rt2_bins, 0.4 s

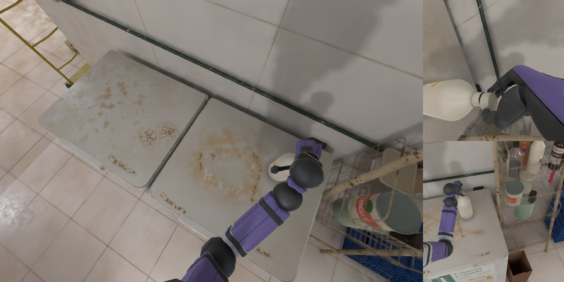R 571 -189 1187, 13 -46 -88, 96 29 -1, 29, tips 15 23 122, 24 67 123, 7 66 123, -8 28 64, -17 31 57. Base. Camera 249 28 1810, 32 18 -93, 49 -87 0

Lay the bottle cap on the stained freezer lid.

0 128 128 129 128 128 128 216 128 128 128 128 128 128 128 128 128 128 128 128 128 128 128 128 128 128
